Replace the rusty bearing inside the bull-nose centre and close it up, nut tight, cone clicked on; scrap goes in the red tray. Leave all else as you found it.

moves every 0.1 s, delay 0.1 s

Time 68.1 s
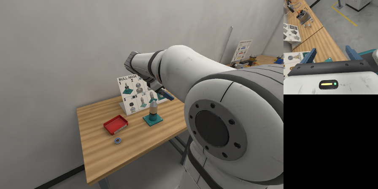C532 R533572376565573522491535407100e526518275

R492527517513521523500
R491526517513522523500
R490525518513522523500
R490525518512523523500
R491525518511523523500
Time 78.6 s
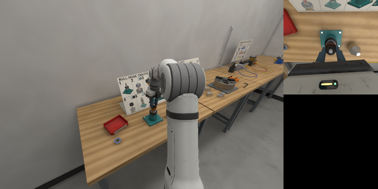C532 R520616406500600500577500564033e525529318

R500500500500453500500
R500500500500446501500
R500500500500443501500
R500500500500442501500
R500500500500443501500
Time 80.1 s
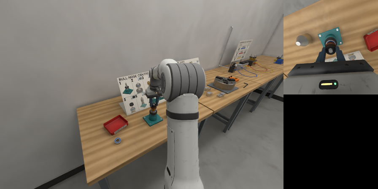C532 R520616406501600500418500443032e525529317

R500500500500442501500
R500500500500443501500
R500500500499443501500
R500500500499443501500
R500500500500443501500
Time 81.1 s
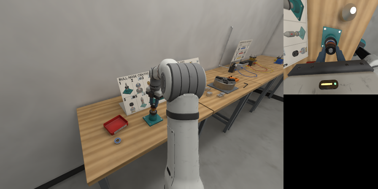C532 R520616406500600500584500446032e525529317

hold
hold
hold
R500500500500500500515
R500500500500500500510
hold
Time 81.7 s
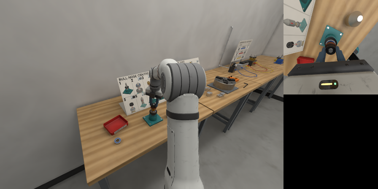C532 R520616406500600500588500452035e525529317

hold
R500499500500509500500
R500499500500525500500
R500500500500540500500
R500500500500551500500
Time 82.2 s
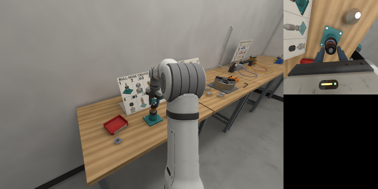C532 R520616406500600500567500426042e525529317

R500500500500556500500
R500500500500558500500
R500500499499558500500
R500500500499558500500
R500500500500558499500
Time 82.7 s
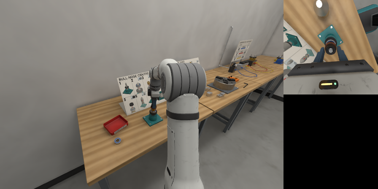C532 R520616406499600500469500405042e525529317

R500499500500558499500
R500499499500558500500
R500500500500558500500
R500500500500558500500
R500500500500558500500
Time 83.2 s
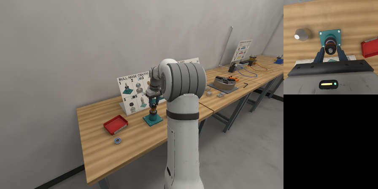C532 R520616406500600500402500482042e525529317

R501500500500559500500
R500500500499559500500
R500500500499558500500
R500500500500558500500
R500499500500558499500
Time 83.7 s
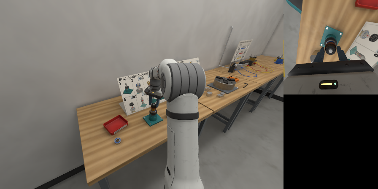C532 R520616406500600500437500578042e525529317

R500499499500558499500
R500500500500558500500
R500500500500558500500
R500500500500558500500
R500500500500558499500
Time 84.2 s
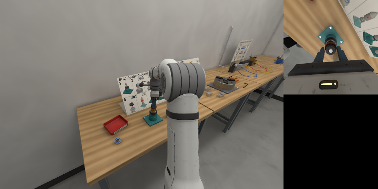C532 R520616406500600500528500596042e525529317

R500499500500550499500
R500499500500535500500
R500500500500520500460
R500500499500508500460
R500500500500502500460
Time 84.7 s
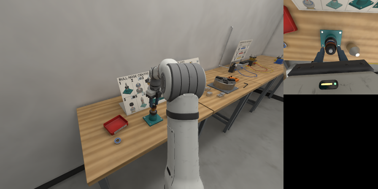C532 R520616406500600500582500558039e525529317

R500500500500500500461
hold
hold
R500500500500491500500
R500500500500475500500
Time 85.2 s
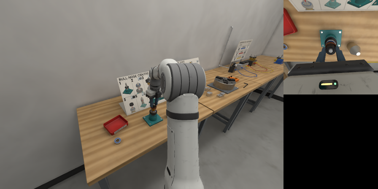C532 R520616406500600500581500558032e525529317

R500500500500460500500
R500500500500450501500
R500500500500445501500
R500500500501443501500
R500500500500443500500
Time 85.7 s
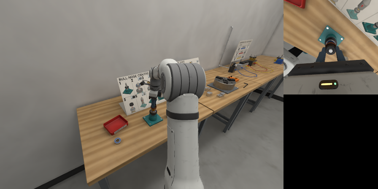C532 R520616406500600500512500599032e525529317

R500500500500443500500
R500500500500443501500
R500500500500443501500
R500500500500443501500
R500500500501443500500
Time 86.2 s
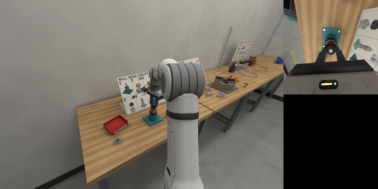C532 R520616406500600499414500551032e525529317

R500500500501443501500
R500500500500443501500
R500500500500443501500
R500500500500443501500
R500500500500443501500
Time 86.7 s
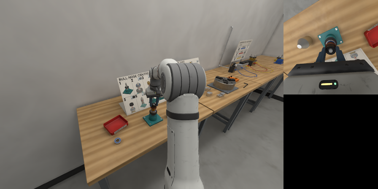C532 R520616406500600500408500461032e525529317

R500500500500443500500
R500500500500443500500
R500500500499443500500
R500500500500443500500
R500500500500442501500
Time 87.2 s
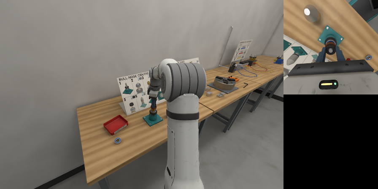C532 R520616406500600500499500400032e525529317

R500500500499442501500
R500500500500443500500
R500500500500448500500
R500500500500457500500
R500500500500471500500
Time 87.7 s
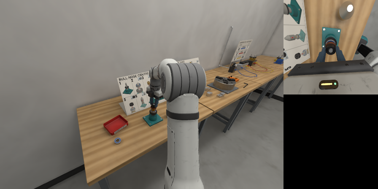C532 R520616406500600500577500437032e525529317

R500500500500486500500
hold
hold
R500500500500501500515
R500500500500501500510
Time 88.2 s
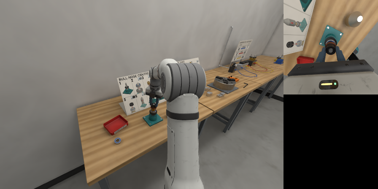C532 R520616406500600500588500452033e525529317

R500500500500500500500
hold
R500499500500503500500
R500499500500517500500
R500500500500533500500
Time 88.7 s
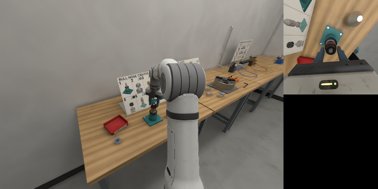C532 R520616406500600500582500443042e525529317

R500500500500546500500
R500500499500554500500
R500500499500557499500
R500500500500558499500
R500500500500558500500
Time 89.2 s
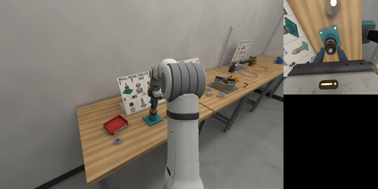C532 R520616406500600500501500400042e525529317

R500500500500558500500
R500499500500558500500
R500499500500558500500
R500500500499558500500
R500500500499559500500
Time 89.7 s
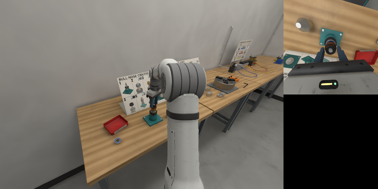C532 R520616406500600500413500451042e525529317

R500500500500559500500
R500500500500558499500
R500499499500558499500
R500500500500558500500
R500500500500558500500
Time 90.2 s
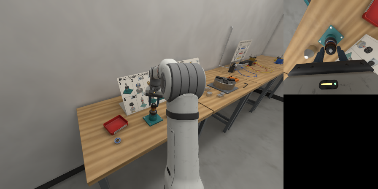C532 R520616406500600500410500545042e525529317

R501500500500558500500
R500500500500558500500
R500499499500558500500
R500499500500558500500
R500500500500558500500
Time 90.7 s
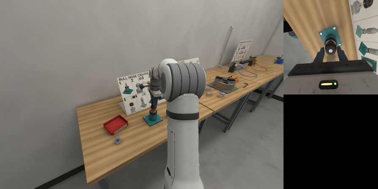C532 R520616406500600500507500600042e525529317

R500500500500558500500
R500500500500556499500
R500500500500543499500
R500500500500527500460
R500500500500513500460
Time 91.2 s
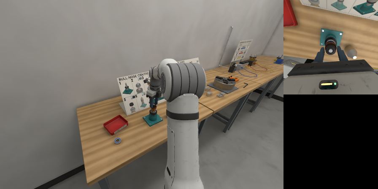C532 R520616406500600500579500561042e525529317

R500499500500505500460
hold
R500500500500500500466
hold
R500500500500497500500
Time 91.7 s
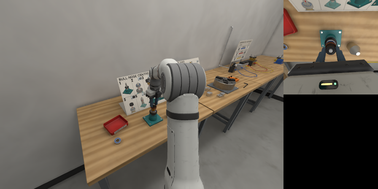C532 R520616406500600500582500557032e525529317

R500500500500483500500
R500500500500467500500
R500500500500454501500
R500500500500447501500
R500500500500444500500
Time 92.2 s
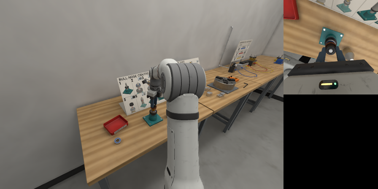C532 R520616406500600500542500591032e525529317

R500500500500443500500
R500500500500443501500
R500500500500443501500
R500500500500443500500
R500500500500443500500
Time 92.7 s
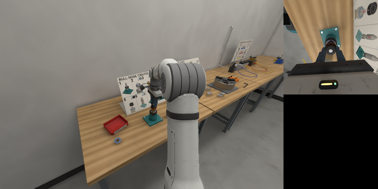C532 R520616406500600500442500582032e525529317

R500500500500443501500
R500500500500443501500
R500500500500443501500
R500500500500443501500
R500500500500443501500
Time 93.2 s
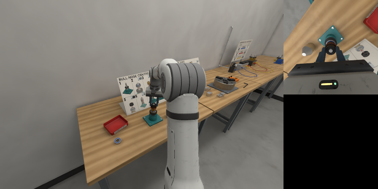C532 R520616406500600500402500481032e525529317

R500500500500443501500
R500500500500443501500
R500500500500443501500
R500500500500443501500
R500500500499442501500
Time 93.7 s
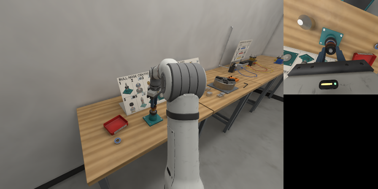C532 R520615406500600500458500409032e525529317

R500500500499442500500
R499500500500443500500
R500500500500443500500
R500500500500444500500
R500500500500452500500
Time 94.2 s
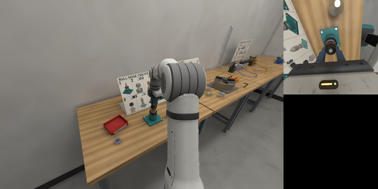C532 R520615406500600500566500425032e525529317

R500500500500463500500
R500500500500479500500
hold
hold
hold
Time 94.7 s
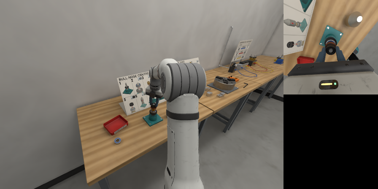C532 R520615406500600500588500452032e525529317

R500500500500500500514
R500500500500500500510
hold
hold
R500499499500509500500
R500499499500525500500
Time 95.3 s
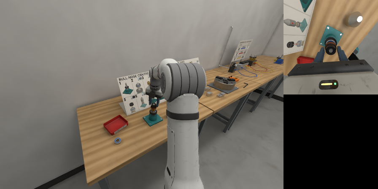C532 R520615406500600500585500448042e525529317

R500500500500540500500
R500500500500551500500
R500500500500556500500
R500499500500558500500
R500500500500558500500
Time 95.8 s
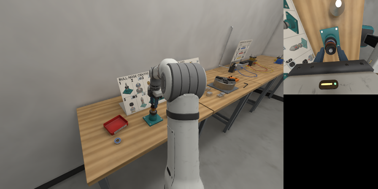C532 R520615406500600500522500403042e525529317

R500500500499558500500
R500500500499558500500
R500500500500558499500
R500500500500558499500
R500499499500559500500
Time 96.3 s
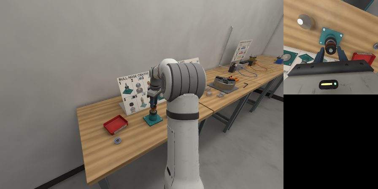C532 R520615406500600500419500442042e525529317

R500500500500559500500
R500500500500558500500
R500500500500558500500
R500499500500558500500
R500499500500558500500
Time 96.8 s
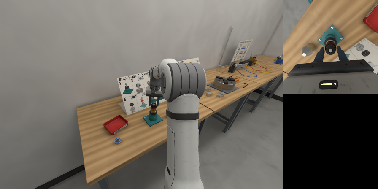C532 R520615406500600500410500544042e525529317

R500500500500558500500
R500500500500558500500
R500500500499558500500
R500500499499558500500
R500500500500558499500
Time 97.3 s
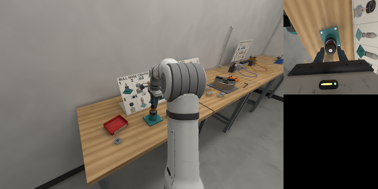C532 R520615406500600500485500599042e525529317

R500499500500558499500
R500500500500558500500
R501500500500550500500
R500500499500535500500
R500499500500520500460
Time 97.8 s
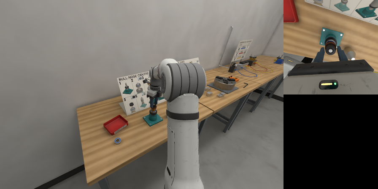C532 R520615406500600500574501567042e525529317

R500500500500508500460
R500500500500502499460
R500500499500500499460
hold
hold
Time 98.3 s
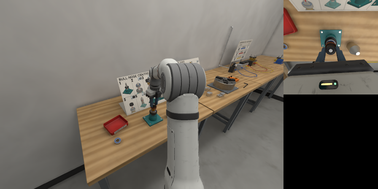C532 R520615406500600500582500558033e525529317

R500499500500491500500
R500499500500475501500
R500499500500460501500
R500499500500450501500
R500499500500445501500
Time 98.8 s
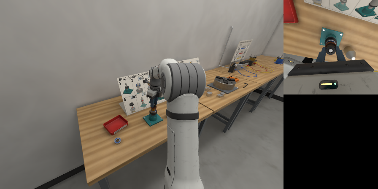C532 R520615406500600500551500586033e525529317

R500499500500444501500
R500499500500443501500
R500499500500443501500
R500499500500443500500
R500499500500443500500
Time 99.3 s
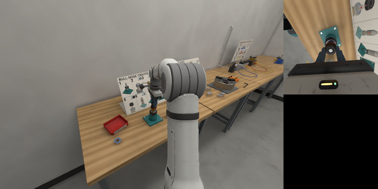C532 R520615406500600500442500582033e525529317

R500499500500443501500
R500499500500443501500
R500499500500443501500
R500499500500443501500
R500499500500443501500
